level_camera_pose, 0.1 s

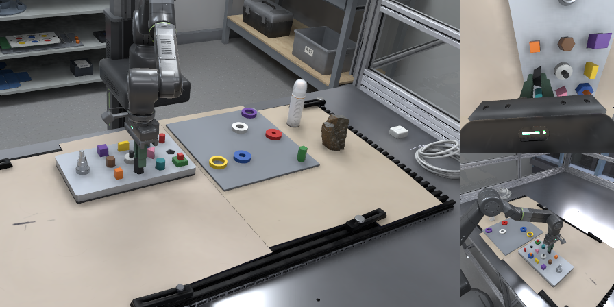R -154 833 1226, 0 100 0, -51 0 86, 15. Base. Camera 1732, 6 54 84, 99 -10 0
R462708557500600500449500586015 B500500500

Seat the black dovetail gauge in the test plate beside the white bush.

R462709557500600500449500586000
